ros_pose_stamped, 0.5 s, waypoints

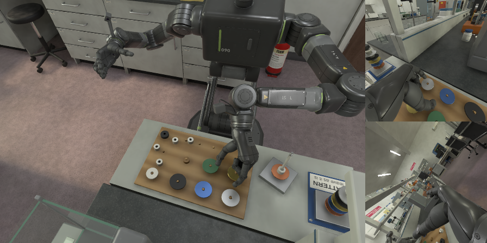R 378 -381 1044, 54 83 15, 83 -55 2, 96, tips 15 -12 123, 21 106 124, 4 106 125, -13 107 122, -28 104 102. L 617 53 895, 42 -36 -83, -66 -75 -2, 42, tips 15 -8 124, 15 -86 125, 6 -44 74, -10 -41 66, -21 -39 60. Base. Camera 925 40 1513, -58 -21 -78, -28 96 -5
right_pose: {position: {x: 0.3778, y: -0.3809, z: 1.0438}, orientation: {x: -0.571, y: -0.316, z: -0.671, w: 0.352}}
right_gripper: {position: 0.0960}
right_thumb: {thumb_x: 0.0149, thumb_y: -0.0120, thumb_z: 0.1231}
right_index: {index_x: 0.0211, index_y: 0.1056, index_z: 0.1242}
right_middle: {middle_x: 0.0039, middle_y: 0.1063, middle_z: 0.1253}
right_ring: {ring_x: -0.0126, ring_y: 0.1067, ring_z: 0.1216}
right_little: {little_x: -0.0282, little_y: 0.1044, little_z: 0.1022}
left_pose: {position: {x: 0.6166, y: 0.0529, z: 0.8951}, orientation: {x: 0.894, y: -0.342, z: 0.272, w: 0.096}}
left_gripper: {position: 0.0422}
left_thumb: {thumb_x: 0.0150, thumb_y: -0.0077, thumb_z: 0.1242}
left_index: {index_x: 0.0154, index_y: -0.0860, index_z: 0.1253}
left_middle: {middle_x: 0.0064, middle_y: -0.0438, middle_z: 0.0739}
left_ring: {ring_x: -0.0102, ring_y: -0.0405, ring_z: 0.0661}
left_little: {little_x: -0.0212, little_y: -0.0389, little_z: 0.0597}
base: {forward: 0.0000, left: 0.0000, turn_left: 0.000}

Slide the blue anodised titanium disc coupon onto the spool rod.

right_pose: {position: {x: 0.3780, y: -0.3808, z: 1.0440}, orientation: {x: -0.570, y: -0.317, z: -0.672, w: 0.352}}
left_pose: {position: {x: 0.6378, y: 0.0100, z: 0.8595}, orientation: {x: 0.881, y: -0.366, z: 0.278, w: 0.107}}
left_gripper: {position: 0.0419}
left_thumb: {thumb_x: 0.0149, thumb_y: -0.0078, thumb_z: 0.1242}
left_index: {index_x: 0.0154, index_y: -0.0862, index_z: 0.1253}
left_middle: {middle_x: 0.0057, middle_y: -0.0439, middle_z: 0.0741}
left_ring: {ring_x: -0.0103, ring_y: -0.0403, ring_z: 0.0653}
left_little: {little_x: -0.0216, little_y: -0.0388, little_z: 0.0597}
base: {forward: 0.0000, left: 0.0001, turn_left: 0.000}
